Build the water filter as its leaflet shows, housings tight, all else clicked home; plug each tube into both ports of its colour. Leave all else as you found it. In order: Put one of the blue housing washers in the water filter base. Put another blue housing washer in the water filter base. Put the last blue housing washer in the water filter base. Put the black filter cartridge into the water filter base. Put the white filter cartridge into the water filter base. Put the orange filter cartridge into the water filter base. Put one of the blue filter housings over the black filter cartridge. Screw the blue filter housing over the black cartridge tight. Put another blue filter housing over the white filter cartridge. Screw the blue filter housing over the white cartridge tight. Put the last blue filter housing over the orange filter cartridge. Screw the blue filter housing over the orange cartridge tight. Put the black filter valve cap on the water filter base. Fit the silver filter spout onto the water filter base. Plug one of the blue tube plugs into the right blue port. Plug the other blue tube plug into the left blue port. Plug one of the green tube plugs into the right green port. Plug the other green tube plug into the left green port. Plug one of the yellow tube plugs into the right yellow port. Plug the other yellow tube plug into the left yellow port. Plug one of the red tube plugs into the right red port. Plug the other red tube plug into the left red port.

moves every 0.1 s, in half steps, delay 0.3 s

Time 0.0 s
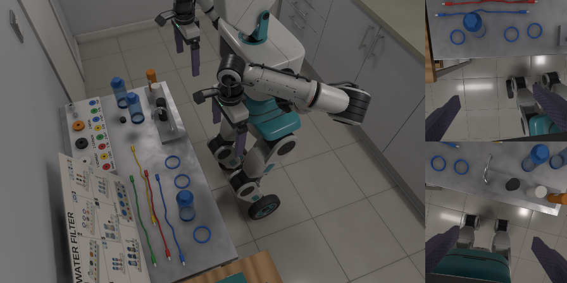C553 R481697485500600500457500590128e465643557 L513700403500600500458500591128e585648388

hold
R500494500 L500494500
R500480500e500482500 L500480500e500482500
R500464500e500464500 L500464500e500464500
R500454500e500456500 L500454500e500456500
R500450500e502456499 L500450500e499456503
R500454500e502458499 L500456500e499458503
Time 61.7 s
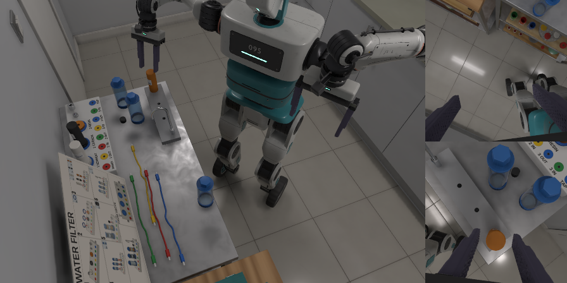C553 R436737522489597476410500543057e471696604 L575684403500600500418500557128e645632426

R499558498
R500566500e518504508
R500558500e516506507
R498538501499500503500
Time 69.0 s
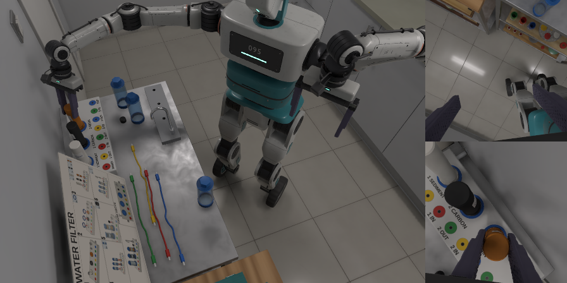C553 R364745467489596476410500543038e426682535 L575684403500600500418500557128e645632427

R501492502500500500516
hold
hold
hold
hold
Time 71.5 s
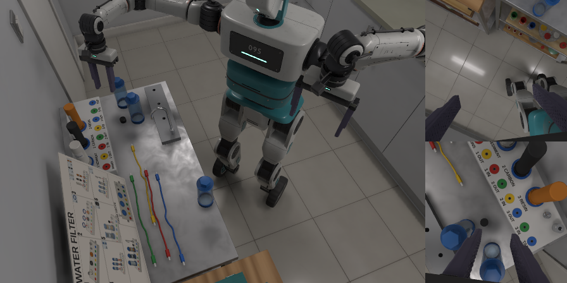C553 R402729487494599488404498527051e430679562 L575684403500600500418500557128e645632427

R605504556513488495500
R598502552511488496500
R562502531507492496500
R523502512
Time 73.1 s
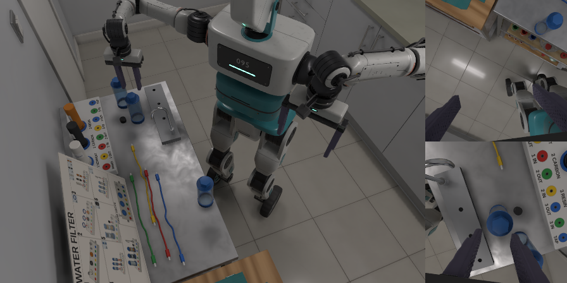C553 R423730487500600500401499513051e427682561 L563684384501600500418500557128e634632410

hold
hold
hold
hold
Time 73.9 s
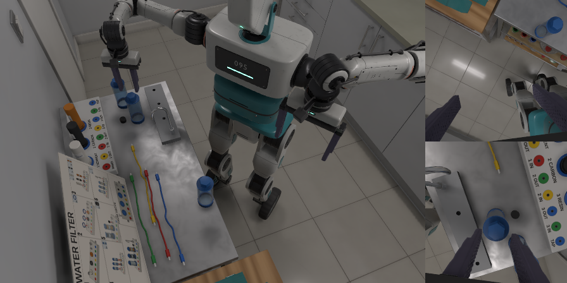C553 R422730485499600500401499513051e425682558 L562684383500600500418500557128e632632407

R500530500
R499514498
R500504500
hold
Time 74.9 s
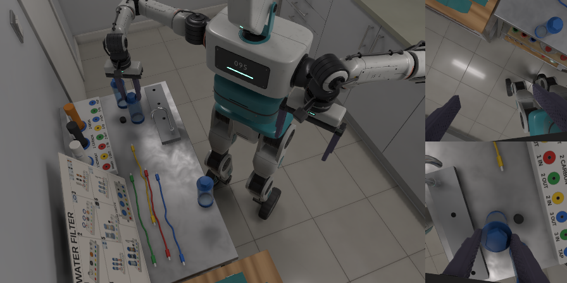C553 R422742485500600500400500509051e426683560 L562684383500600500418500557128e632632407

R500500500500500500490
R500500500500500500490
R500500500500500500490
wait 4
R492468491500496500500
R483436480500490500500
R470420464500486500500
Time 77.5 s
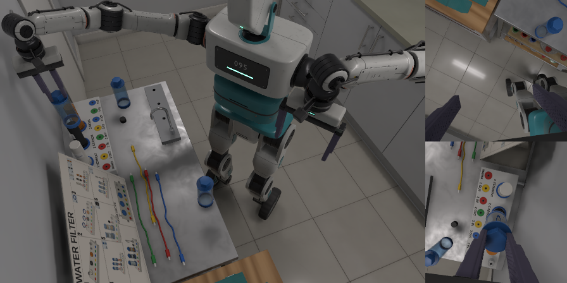C553 R373699446501600500409501459032e417660499 L562684383500600500418500557128e632632407

R500536500500496500500
R500570500500494500500
R499584503499494498500
R498582501499492498500
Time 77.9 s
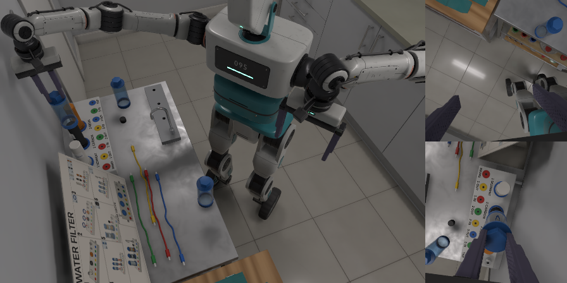C553 R372699446500600500409500459032e417660499 L562684383500600500418500557128e632632407

R500580500500492500500
R502574499500492500500
R500544500
R500514500
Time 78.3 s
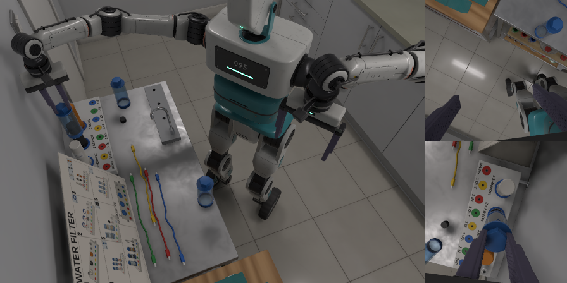C553 R372716446500600500411500454032e414668505 L562684383500600500418500557128e632632407

hold
hold
R501508502e500496504
R503516501
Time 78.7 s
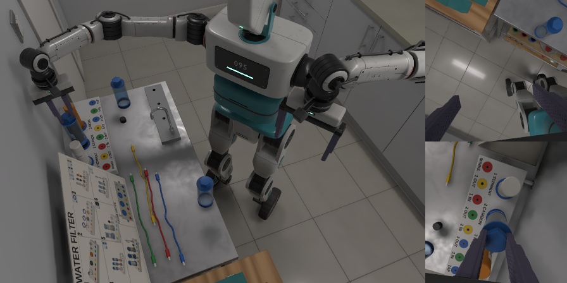C553 R372727446500600500413500451032e413673507 L562684383500600500418500557128e632632407

R503518501
R500516500500508500500
R500510500500546500500
R502504499501584502500
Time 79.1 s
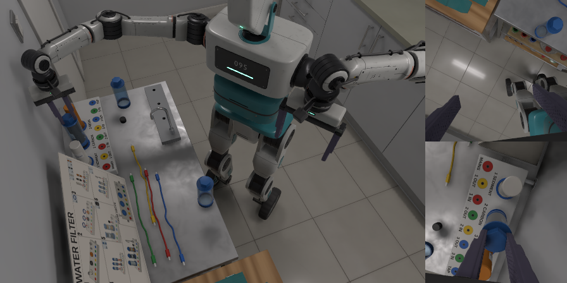C553 R373728446500600500413500451032e413673508 L562684383500600500418500557128e632632407

R502504499500602500500
R502504499500608500500e500494500
R503504501502608499500
R503502501502608499500
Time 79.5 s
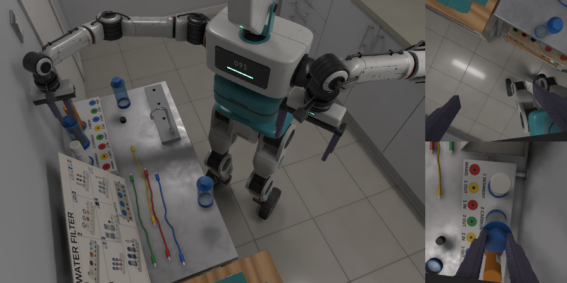C553 R372730446500600500402500482032e413674509 L562684383500600500418500557128e632632407

R503502501500608500500
R503502501500608500500
R502502499502608499500e502498499
R502502499500608500500
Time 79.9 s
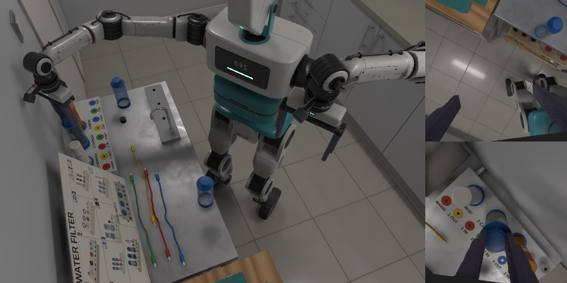C553 R372730446500600500419500559032e413674509 L562684383500600500418500557128e631632407

R503502501500606500500
R502502499499606498500e501496502
R502500499499606498500
R502500499499608498500
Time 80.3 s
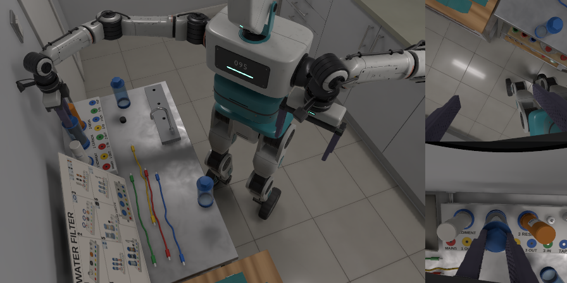C553 R372730446500600500488500599032e413674509 L562684383500600500418500557128e632632407

R502500499499608498500
R502500499499606498500
R502500499499606498500e502496503
R502500499500600500500
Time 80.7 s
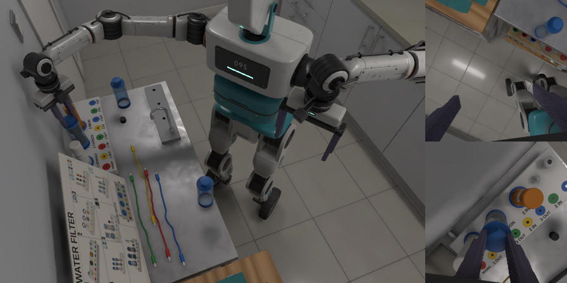C553 R372731446500600500564500577032e413673509 L562684383500600500418500557128e632632407

R502500499500562500500
R502498499500522500500
hold
hold
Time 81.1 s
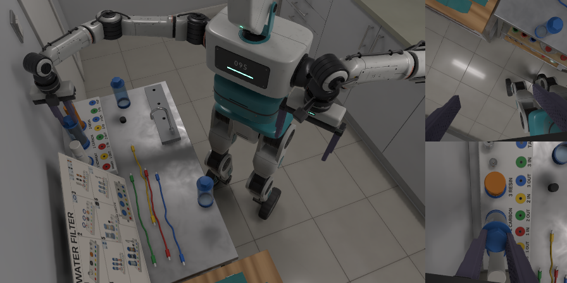C553 R372731446500600500600500509032e413673508 L562684383500600500418500557128e632632407

R502500499500500500512
hold
hold
hold
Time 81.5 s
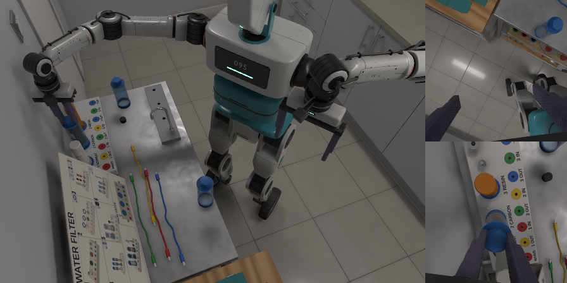C553 R372731446500600500600500499032e413673508 L562684383500600500418500557128e632632407

R498500501500492500500
R498498501500456500500
R498498501500416500500
R498500501500400500500e500496500
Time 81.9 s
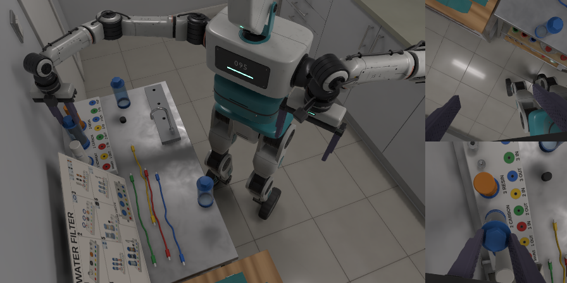C553 R373731446500600501600500499044e413673508 L562684383500600500418500557128e632632407

R498502501500398500500
R500500500499396498500
R500500500500396500500
R500500500500398500500
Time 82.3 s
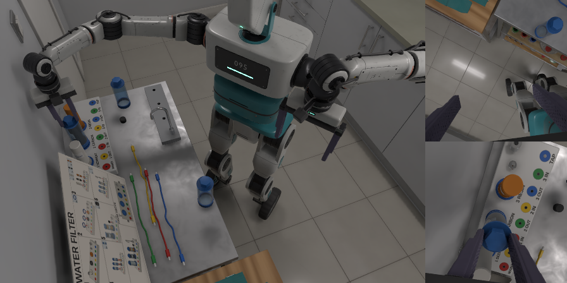C553 R372731446500600500582500557044e413673508 L562684383500600500418500557128e632632407

R500500500500398500500e501498502
R500500500500398500500
R500500500500396500500
R500500500500396500500
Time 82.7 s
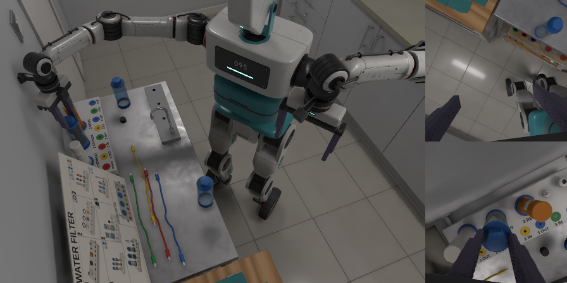C553 R372731446500600500518500598044e413674509 L562684383500600500418500557128e632632407

R500500500500398500500e501498502
R500500500501398502500
R500500500501396502500
R500500500500396500500
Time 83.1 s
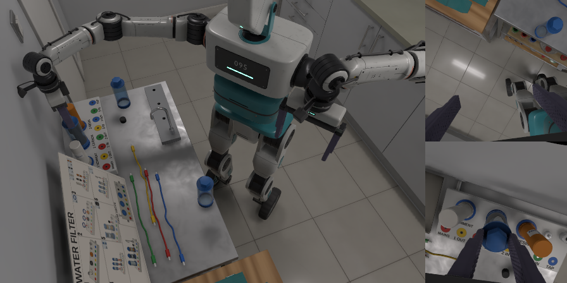C553 R372730446500600500443501582044e413674509 L562684383500600500418500557128e632632407

R500500500500404500500e500498500
R500500500500442500500
R500498500500480500500
R500500500
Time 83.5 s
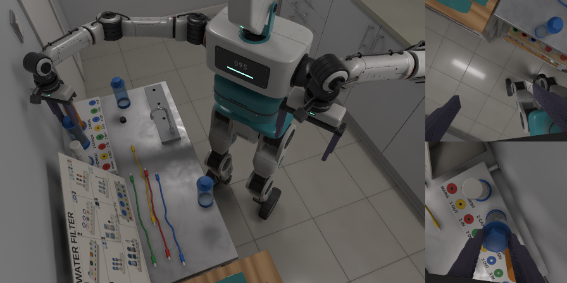C553 R372731446500600500402500518044e413674509 L562684383500600500418500557128e632632407

R500500500500500500460
R500500500500500500460
R500500500500500500460
hold
R500500500500502500467
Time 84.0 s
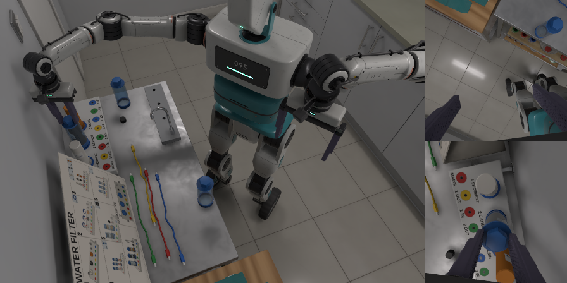C553 R372730446500600500400500500044e413674509 L562684383500600500418500557128e632632407

hold
R500500500500508500500
R500500500500542500500
R500502500500582500500
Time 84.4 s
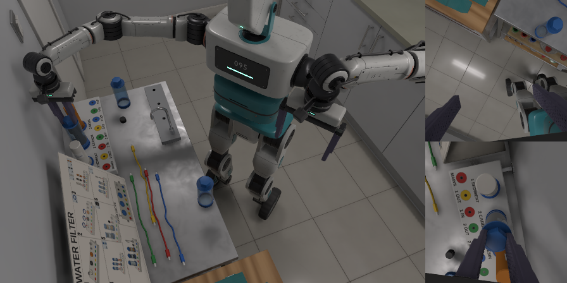C553 R372730446500600500400500501032e413674509 L562684383500600500418500557128e632632407

R500502500500600500500e500494500
R500502500500602500500
R500502500500602500500
R500502500500604500500
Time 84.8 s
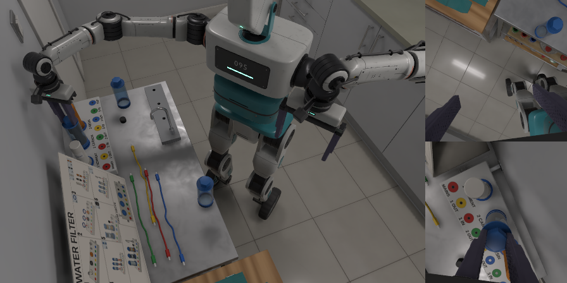C553 R372730446500600500405500533032e413674509 L562684383500600500418500557128e632632407

R500502500500604500500
R500502500500604500500e501494502
R500502500500604500500
R500502500500602500500
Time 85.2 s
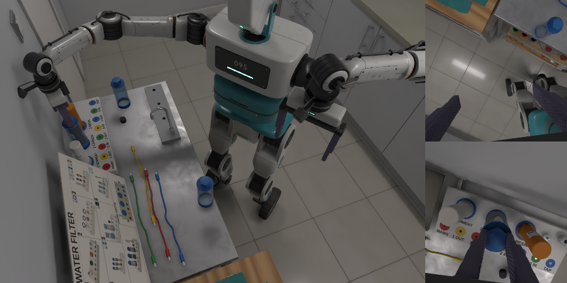C553 R372731446500600500456500590032e413674509 L562684383500600500418500557128e632632407

R500502500500602500500
R500502500500604500500
R500502500500604500500e501498502
R500502500500602500500
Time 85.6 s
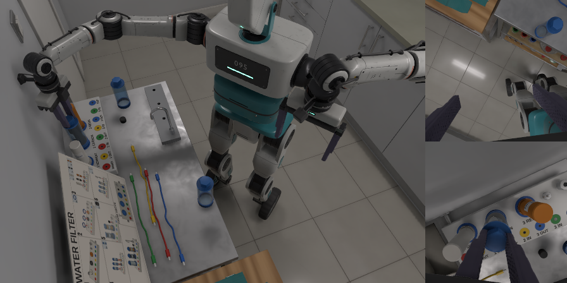C553 R372731446500600500532500595032e413673509 L562684383500600500418500557128e632632407

R500502500500602500500
R500500500500596500500e502498503
R500500500500560500500
R500500500500522500500
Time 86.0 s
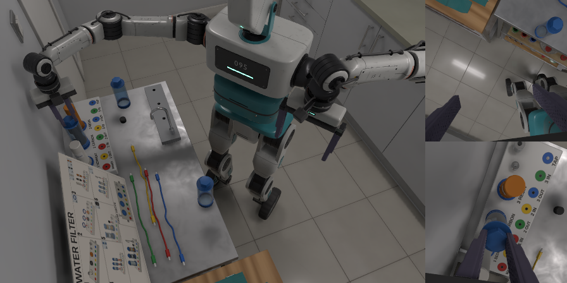C553 R372731446500600500590500544032e413673508 L562684383500600500418500557128e632632407

hold
hold
R500500500500500500512
hold
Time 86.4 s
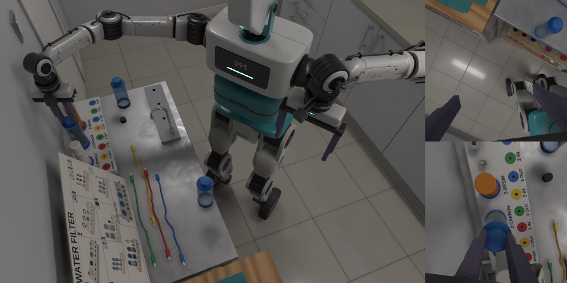C553 R372731446500600500600500499032e413673508 L562684383500600500418500557128e632632407

hold
hold
R500500500500492500500
R500500500500456500500
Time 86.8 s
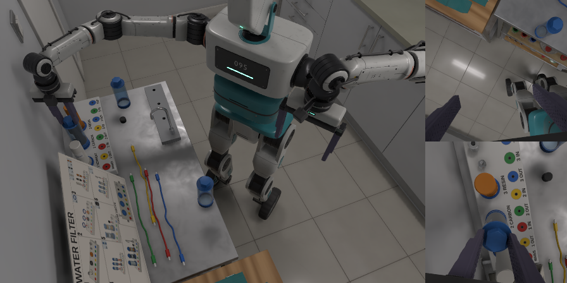C553 R372731446500600500600500499044e413673508 L562684383500600500418500557128e632632407

R500500500500418500500
R500500500500400500500e500496500
R500500500500396500500
R500500500500396500500
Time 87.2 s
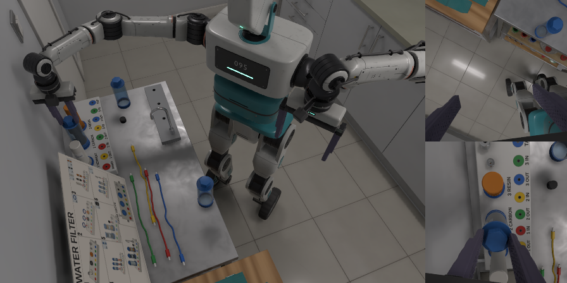C553 R372731446500600500598500522044e413673508 L562684383500600500418500557128e632632407

R500502500500398500500
R500500500500398500500
R500500500500396500500e500496500
R500500500500396500500
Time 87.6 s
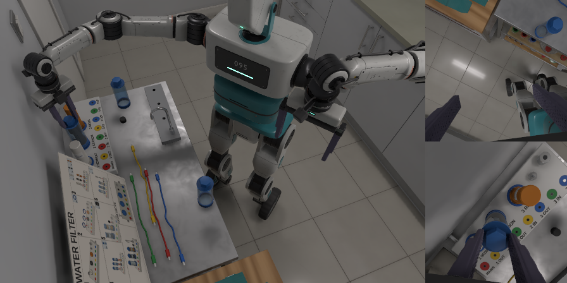C553 R372731446500600500554500584044e413674509 L562684383500600500418500557128e632632407

R500500500500398500500
R500500500502398499500
R500500500500398500500
R500500500500396500500e501498502
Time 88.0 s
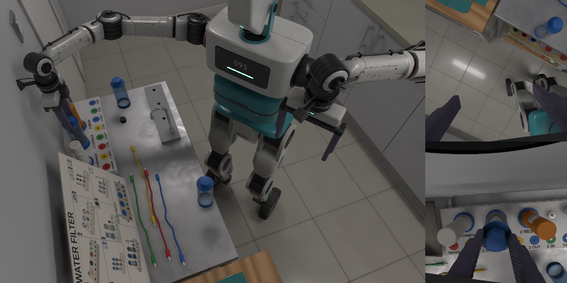C553 R372731446500600499478500598044e413674509 L562684383500600500418500557128e632632407

R500500500501396502500
R499498498500398500500
R500500500500404500500
R500502500500440500500e501496502
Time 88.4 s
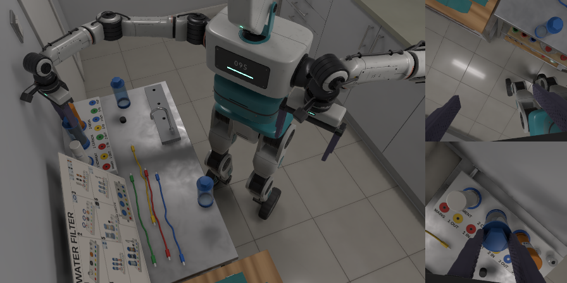C553 R372731446500600500416500554044e413674509 L562684383500600500418500557128e632632407

hold
R500498500500498500500
R500500500500500500460
R500500500500500500460
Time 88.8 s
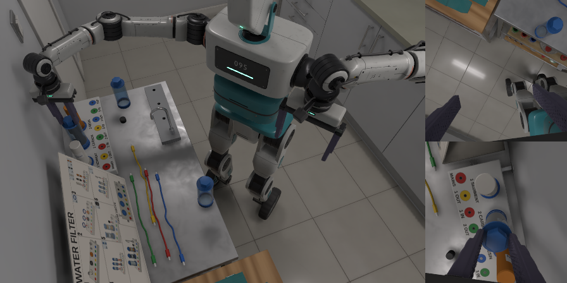C553 R372731446500600500400500501044e413674508 L562684383500600500418500557128e632632407

R500500500500500500460
R500500500500500500467
R500500500500508500500
R500500500500544500500
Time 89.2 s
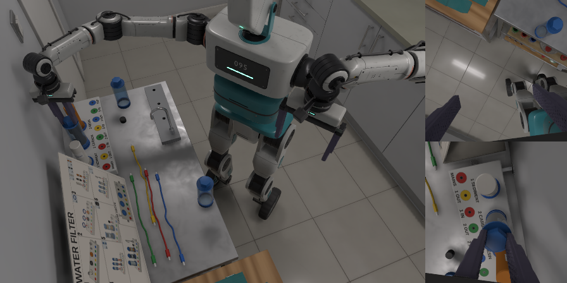C553 R372731446500600500400500500032e413674508 L562684383500600500418500557128e632632407

R500500500500582500500
R500502500500600500500
R501500502500604500500e500496504
R501500502500604500500
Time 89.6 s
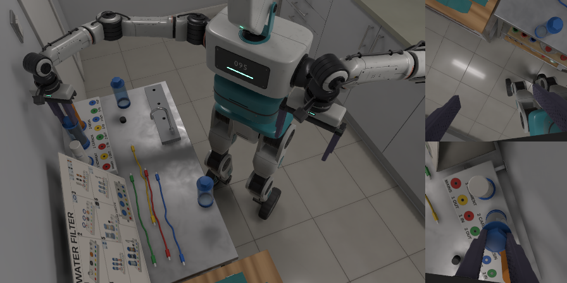C553 R372731446500600500403500523032e413674508 L562684383500600500418500557128e632632407

R500500500500602500500
R500500500500602500500
R500500500500604500500e501496502
R500500500500604500500
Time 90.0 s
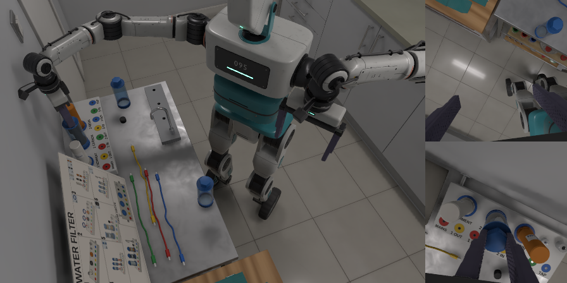C553 R372731446500600500448500585032e413674509 L562684383500600500418500557128e632632407

R502500499500602500500
R502500499500602500500
R502500499500604500500e501496502
R500500500500604500500
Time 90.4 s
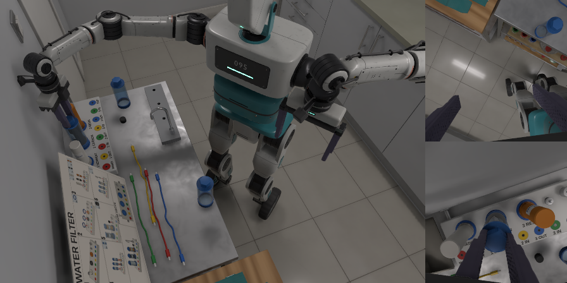C553 R372731446500600500523500597032e413674509 L562684383500600500418500557128e632632407

R500500500500602500500
R502500499500602500500
R502500499500596500500e501494497
R500500500500560500500
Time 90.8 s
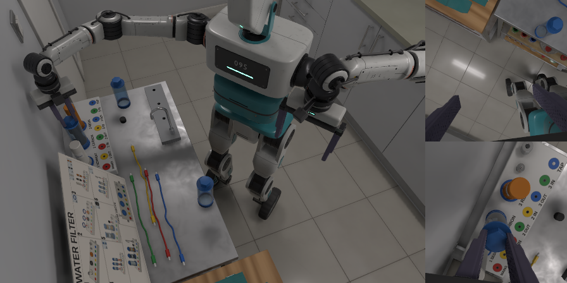C553 R372731446500600500585500553032e413673509 L562684383500600500418500557128e632632407

R500500500500522500500
hold
hold
R500500500500500500512
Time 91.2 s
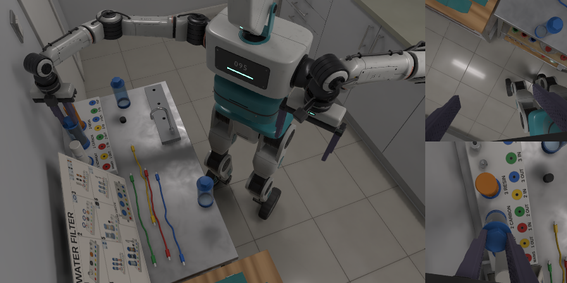C553 R372731446500600500600500500032e413673509 L562684383500600500418500557128e631633407

hold
hold
hold
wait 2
R500500500500492500500
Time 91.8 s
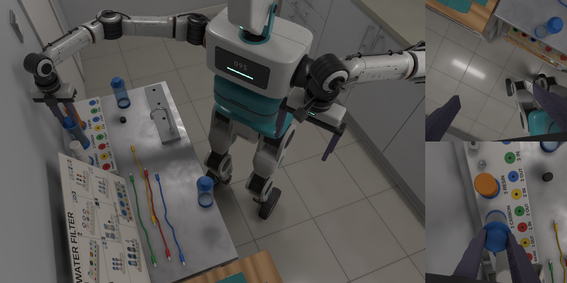C553 R372731446500600500600500499044e413673509 L562684383500600500418500557128e631632407

R500500500500456500500
R500500500500418500500
R500500500500400500500
R500500500500398500500e499496498
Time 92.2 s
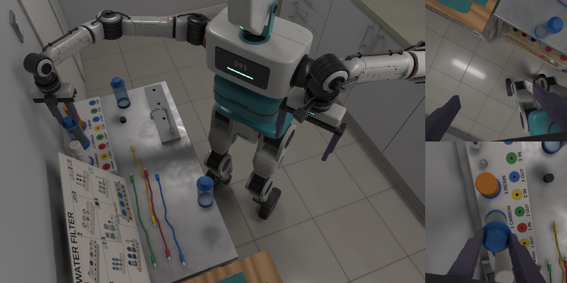C553 R372731446500600500600500506044e413673509 L562684383500600500418500557128e631632407

R500500500500398500500
R501500497500396500500
R500502500502396499500
R500500500500396500500
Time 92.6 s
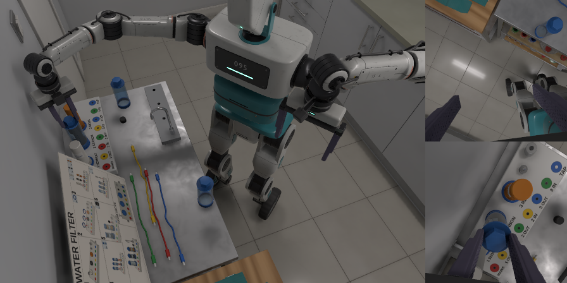C553 R372731446500600500570500572044e413674509 L562684383500600500418500557128e631632407

R500500500500398500500e500494500
R500500500500398500500
R500498500500396500500
R500500500500396500500
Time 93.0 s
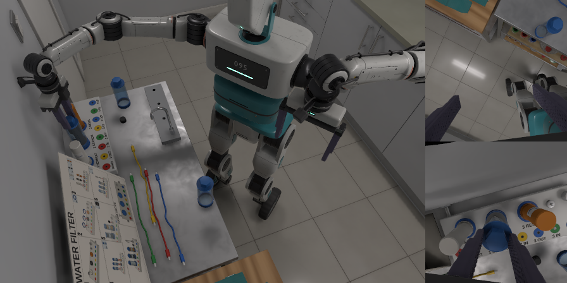C553 R372731446500600500498500600044e413674509 L562684383500600500418500557128e631632407

R500500500500398500500
R500500500500398500500e501500502
R500500500500398500500
R500500500501404502500
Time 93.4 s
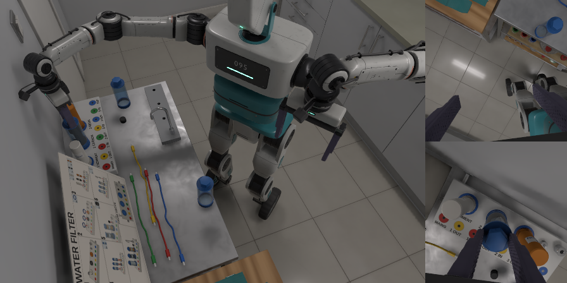C553 R372731446500600500428500569044e413674509 L562684383500600500418500557128e632632407

R500500500501440502500
R500500500500480500500
hold
R500500500500500500460
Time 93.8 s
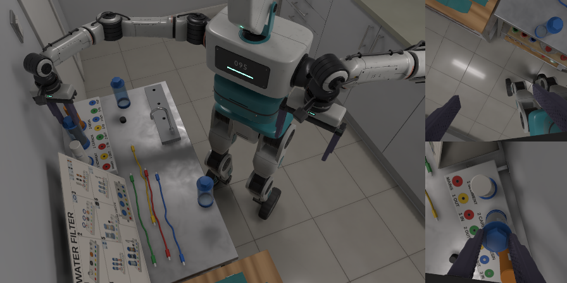C553 R372731446500600500400500504044e413675509 L562684383500600500418500557128e632632407

R500500500500500500460
R500500500500500500460
R500500500500500500462
hold
hold
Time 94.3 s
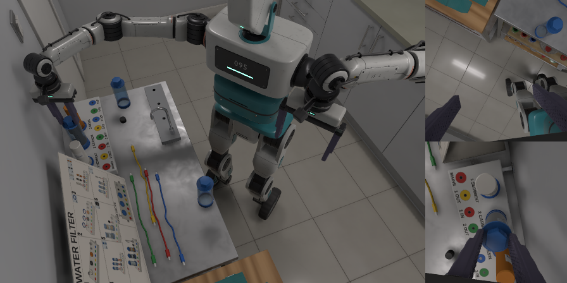C553 R372731446500600500400500501038e413675509 L562684383500600500418500557128e632632407

R500500500500508500500
R500500500500542500500e501496502
R500500500500578500500
R500502500500594500500
R500500500500598500500e501498502
